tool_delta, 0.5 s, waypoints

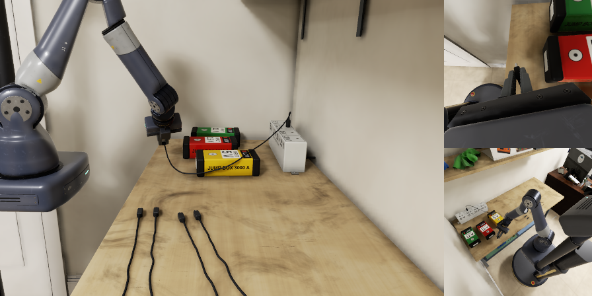R -194 317 1148, -12 74 66, 95 -10 29, 12. Base. Camera 1223, 1 28 96, 100 -2 0

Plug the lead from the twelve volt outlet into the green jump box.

R546541370479463448488 B500500500
